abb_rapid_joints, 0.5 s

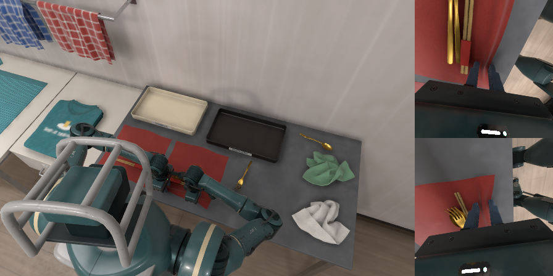R joints 46 29 -74 117 -127 100 170, 325 -71 13, 0 0 -100, -100 1 0, 22. L joints 73 30 -102 117 67 -79 1, 327 73 13, 0 0 -100, -100 1 0, 21. Torso joints 445. Base. Camera -62 -287 1122, 52 21 -83, 34 -94 -3
T_ROB_R: MoveAbsJ [46.4,28.5,-73.9,117.4,-127.0,100.3,170.5], vmax, fine, tool0;
T_ROB_R: g_MoveTo 22.0;
T_ROB_L: MoveAbsJ [73.2,29.8,-102.2,117.3,67.2,-79.2,0.8], vmax, fine, tool0;
T_ROB_L: g_MoveTo 21.2;
Set_torso [445.3];
Set_base [0.0,0.0,0.0];

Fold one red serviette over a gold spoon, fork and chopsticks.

T_ROB_R: MoveAbsJ [46.6,28.4,-73.7,116.1,-126.8,100.0,169.8], vmax, fine, tool0;
T_ROB_R: g_MoveTo 8.4;
T_ROB_L: MoveAbsJ [73.3,29.7,-102.1,116.5,67.1,-78.9,0.2], vmax, fine, tool0;
T_ROB_L: g_MoveTo 8.1;
Set_base [0.1,-0.1,0.0];
